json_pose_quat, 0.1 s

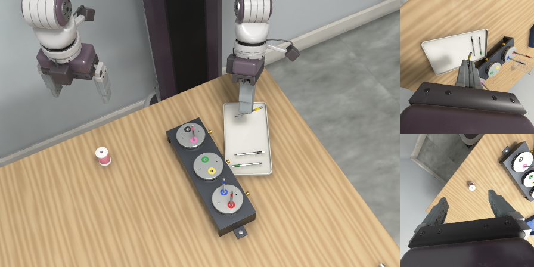R 358 -320 213, 0 0 -100, 44 90 0, 94. L 411 16 95, 43 -17 -89, 73 -51 45, 4. Camera 1004 -222 983, -53 11 -84, 27 96 -4
{"right": {"position": [0.358, -0.320, 0.213], "rotation": [0.001, 0.228, 0.974, 0.002], "gripper": 0.094}, "left": {"position": [0.411, 0.016, 0.095], "rotation": [0.184, 0.856, 0.459, 0.153], "gripper": 0.004}}

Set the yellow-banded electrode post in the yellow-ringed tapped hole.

{"left": {"position": [0.440, -0.011, 0.111], "rotation": [0.243, 0.893, 0.272, 0.263], "gripper": 0.000}}
